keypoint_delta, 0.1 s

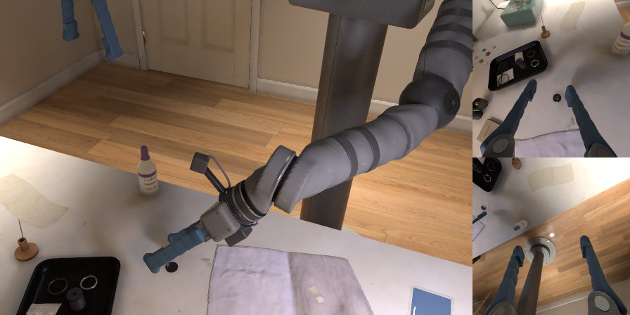R -278 320 803, 0 100 0, -78 0 63, 124. L -109 558 487, -74 67 4, 35 34 87, 64. Camera 607, 1 59 80, 100 -1 0

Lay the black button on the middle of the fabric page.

L499501498486487465514515535
